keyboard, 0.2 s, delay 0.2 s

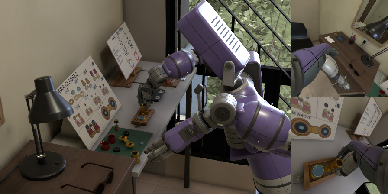R -29 1116 1981, 1 100 0, -48 1 88, 34, tips 15 22 124, 24 71 126, 6 71 125, -10 41 61. L 32 786 1180, -39 67 63, 72 -20 66, 96, tips 15 12 123, 21 -106 124, 4 -106 125, -13 -107 122. Base. Camera 1169, -1 48 88, 100 2 0

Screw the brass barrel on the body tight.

R> s1 q19 x1
